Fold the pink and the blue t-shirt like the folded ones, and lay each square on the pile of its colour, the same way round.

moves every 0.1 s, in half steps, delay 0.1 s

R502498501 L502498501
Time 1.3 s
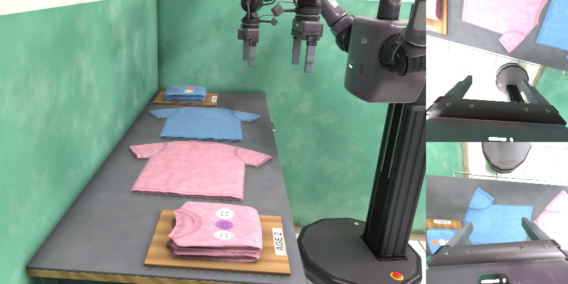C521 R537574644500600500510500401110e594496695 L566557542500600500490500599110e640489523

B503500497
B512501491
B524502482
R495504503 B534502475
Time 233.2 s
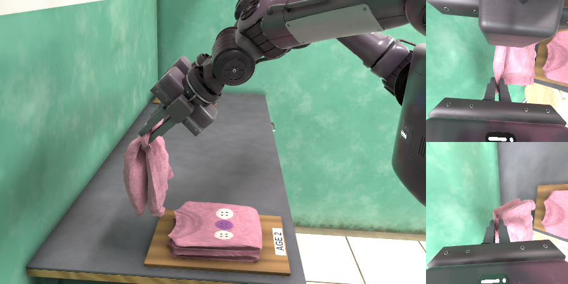C521 R474569454428569503569572496007e561510514 L472569426430568519569572496007e563501355

R497514510500500513500 L498514508503500511500e482522496
R499518510500500513500 L499516508501500511500e485516501
R501518511500500513500 L501518509500500513500
R499518508500500513500 L500518506500500513500
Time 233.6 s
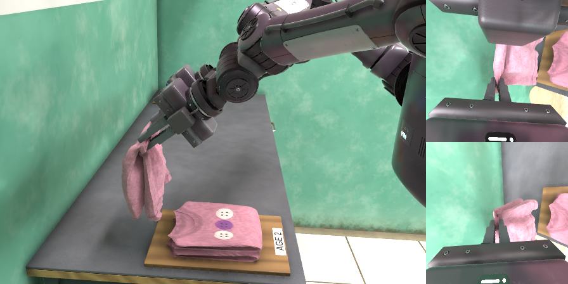C521 R473573456422562504562578496007e561512517 L471573428424562520562578497007e561504354

R500522506501500511500 L501522504501500511500
R501524503501500511500 L501524503501500511500e481524500
R504526501501500511500 L504528501499500510500e477534493
R504530501501500509500 L504530499499500508500
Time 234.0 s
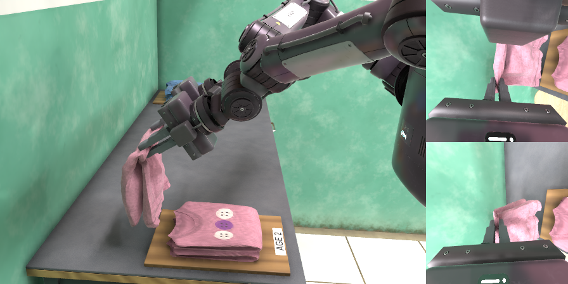C521 R473579457417556504555583497007e560515518 L471579429419555520556583497007e557508354

R506532502500500506500 L507530498501498509500
R511530499501500504500 L511528499
R515524500 L515526500
R523520499499500497500 L522518497499500497500
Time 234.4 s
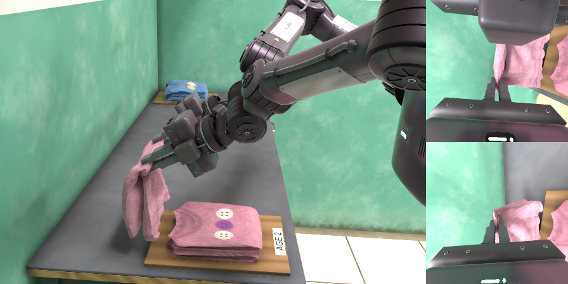C521 R474586457415552504552585498007e558518518 L473586429417552520552585498007e555512353

R532516500498500493500e500500500 L532516498498500493500
R536512499499500491500 L539514498499500489500
R539512498499500489500 L539512498499500489500
R536514499500502487500 L536512499499500489500
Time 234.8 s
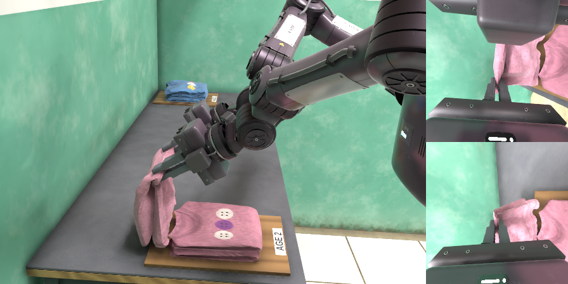C521 R481589456418557503557582497007e559518519 L479590429420557519557582497007e555512352

R534514498500502487500 L534514498499500489500e504494501
R536514499500500487500 L534514498500500487500
R536512499499500489500 L536512499500500487500
R536512499499500489500 L536512499500500487500
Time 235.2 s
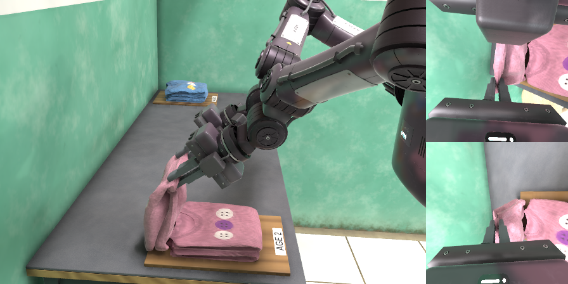C521 R487593456423564504564577497007e559518519 L486593428425563519564577497007e556511352

R536516499500500487500 L537514497500500487500
R534516498500500487500e499498497 L536516499497500489500
R534516498500500487500e499498497 L534518498497500489500
R534518498499500489500e498502499 L534518498500500487500
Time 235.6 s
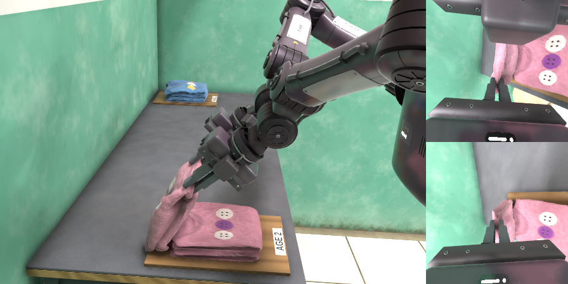C521 R495596456430571503571570497007e559517519 L494596428432570519571570496007e556511351

R534520498499500489500 L534518498500500487500
R534518498500500487500 L534518498499500489500
R532518500500502487500 L534520498499500489500
R532520500499502489500 L532520500500500487500
